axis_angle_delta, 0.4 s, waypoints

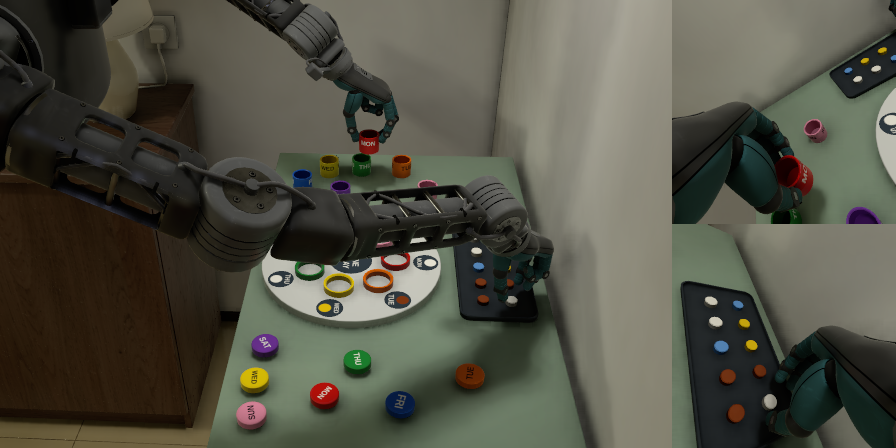R 698 -24 41, 0 0 -100, 70 71 0, 34, tips 15 22 125, 24 71 126, 6 71 125, -10 40 66. L 464 312 121, 0 0 -100, -99 -13 0, 31, tips 15 -22 125, 24 -69 125, 7 -68 126, -10 -42 57. Base. Camera 493 -952 799, -6 82 -57, 100 7 -1

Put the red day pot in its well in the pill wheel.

right position: 0.0 0.0 0.0; gripper: 3.4; thumb: 0.0 0.0 0.0; index: 0.0 0.0 -0.1; middle: 0.0 0.1 0.1; ring: 0.0 -0.1 0.0
left position: 1.3 -5.5 1.3; rotation: -0.02 -0.04 -1.00 9.0; gripper: 1.7; thumb: 0.2 -0.9 -0.2; index: -0.1 0.5 -0.1; middle: -0.1 0.4 -0.2; ring: 0.0 0.0 0.0
base: 0.0 0.0 0.0
